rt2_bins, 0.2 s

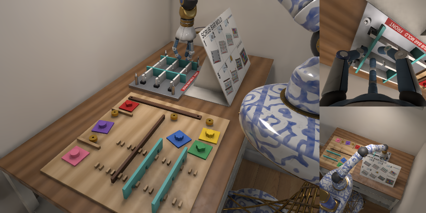R 565 -304 80, 4 -4 -100, 0 100 -4, 28, tips 0 -22 147, 19 11 147, -19 11 147. Base. Camera 170 639 522, 40 -70 -59, -87 -48 -2

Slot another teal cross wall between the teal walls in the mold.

0 129 155 141 130 128 110 204 128 128 128 128 128 128 128 128 128 128 128 128
